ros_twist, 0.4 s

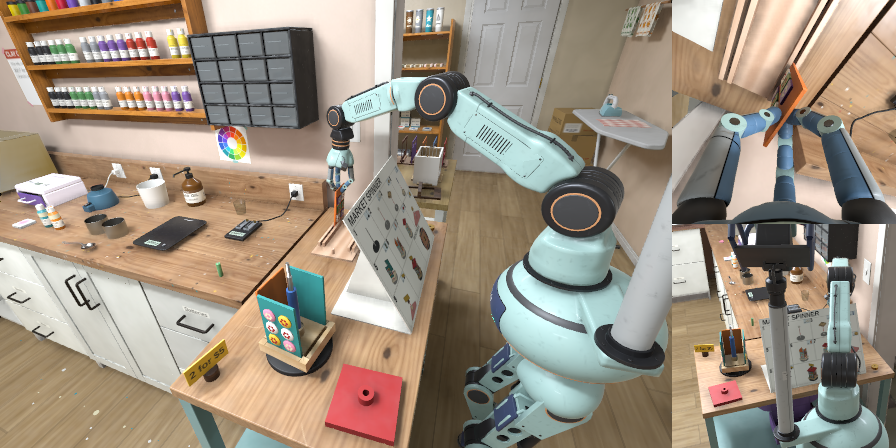R 623 -263 156, 8 0 -100, 100 -2 8, 2, tips 0 -12 146, 6 5 145, -5 5 146. Base. Camera 239 721 603, 33 -81 -49, -93 -35 -5

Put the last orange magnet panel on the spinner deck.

twist: {linear: {x: -0.002, y: 0.002, z: 0.034}, angular: {x: 0.00, y: 0.00, z: 0.00}}
gripper: {position: 0.003}
thumb: {thumb_x: 0.000, thumb_y: 0.000, thumb_z: 0.000}
index: {index_x: 0.002, index_y: 0.000, index_z: 0.001}
middle: {middle_x: -0.002, middle_y: 0.000, middle_z: 0.001}
cmd_vel: {linear: {x: 0.000, y: 0.000}, angular: {z: 0.000}}
